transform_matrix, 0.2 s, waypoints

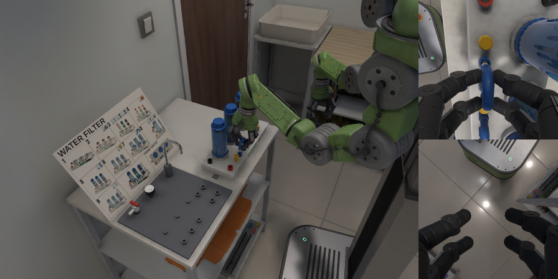R 188 -426 -4, -15 22 -96, 83 56 0, 38, tips 18 -27 147, 18 27 146, -18 27 147, -18 -27 147. L 462 -49 91, 11 -2 -99, 98 -17 11, 7, tips 18 10 145, 18 -13 146, -18 -13 146, -18 10 145. Base. Camera 225 837 912, 29 -69 -66, -94 -34 -5
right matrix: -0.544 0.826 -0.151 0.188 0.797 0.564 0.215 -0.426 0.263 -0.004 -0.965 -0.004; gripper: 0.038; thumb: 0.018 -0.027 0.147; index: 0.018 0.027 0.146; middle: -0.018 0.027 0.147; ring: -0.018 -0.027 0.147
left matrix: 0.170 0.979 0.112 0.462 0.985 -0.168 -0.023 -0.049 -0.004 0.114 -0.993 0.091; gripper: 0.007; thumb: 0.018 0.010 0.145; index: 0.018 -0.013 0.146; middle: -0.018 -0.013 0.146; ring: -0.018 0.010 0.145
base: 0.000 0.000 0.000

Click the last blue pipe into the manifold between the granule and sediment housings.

right matrix: -0.544 0.826 -0.150 0.188 0.797 0.564 0.214 -0.426 0.262 -0.003 -0.965 -0.004; index: 0.018 0.027 0.147
left matrix: 0.170 0.980 0.105 0.461 0.985 -0.169 -0.020 -0.049 -0.002 0.106 -0.994 0.086; gripper: 0.000; thumb: 0.019 -0.008 0.135; index: 0.019 0.018 0.128; middle: -0.018 0.017 0.128; ring: -0.018 -0.018 0.130
